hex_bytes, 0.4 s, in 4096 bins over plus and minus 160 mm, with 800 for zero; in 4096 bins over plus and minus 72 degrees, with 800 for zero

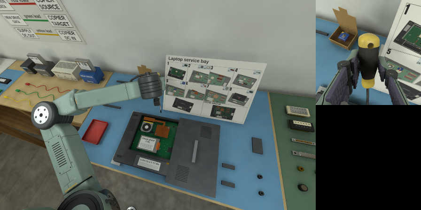R -64 511 462, 0 72 70, 100 -3 3, 32. Base. Camera 1562, -10 83 55, 99 12 0

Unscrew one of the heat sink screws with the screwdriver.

6F8AFB7666DA8F7937FFF800800800
